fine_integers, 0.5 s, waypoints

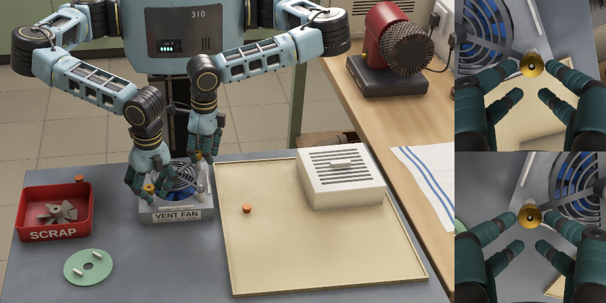R 520 -109 94, 0 0 -100, -39 92 0, 29, tips 18 -23 131, 19 22 131, -19 14 129, -19 -15 129. L 399 20 92, 0 0 -100, -91 42 0, 30, tips 19 24 131, 19 -22 132, -19 -16 130, -19 17 130. Base. Camera 1542 -83 977, -79 11 -61, 13 99 0
51984,-10864,9441,-6319,30722,15,2900,1825,-2273,13138,1857,2248,13134,-1857,1364,12875,-1857,-1517,12915,39870,2040,9208,16946,-26435,72,2969,1886,2400,13149,1857,-2190,13150,-1857,-1605,13013,-1857,1745,13002,0,0,0

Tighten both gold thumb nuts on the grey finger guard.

50126,-9769,9438,-22831,21560,67,3506,1825,-2573,13138,1857,2548,13134,-1857,2553,13138,-1857,-2487,13074,37658,1634,9185,29059,-11763,78,3606,1886,2650,13146,1857,-2654,13149,-1857,-2505,13113,-1857,2471,13077,-23,1,-2
